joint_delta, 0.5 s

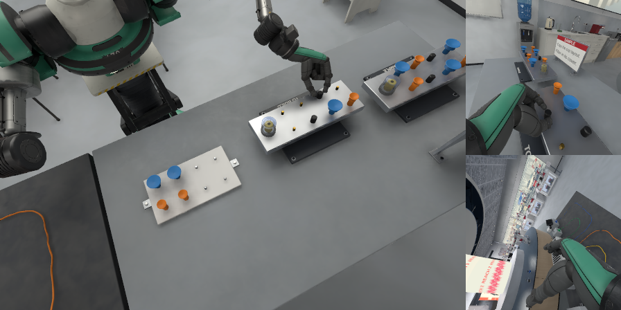R joints 79 18 13 126 -33 -107 96, 424 -485 493, 95 -30 10, -26 -91 -32, 96, tips 15 -12 123, 21 106 124, 4 106 125, -13 107 122, -28 104 102. L joints 77 93 -71 121 34 -66 136, 547 453 85, 67 -14 -73, -22 -98 -1, 10, tips 16 -30 124, 16 -64 125, 7 -44 65, -10 -43 58, -21 -41 53. Torso joints 185. Base. Camera 850 22 665, -41 17 -90, 53 85 -8

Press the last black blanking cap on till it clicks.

L513498519499525484475493t499495500i499504500m499500509r500502508l500503507
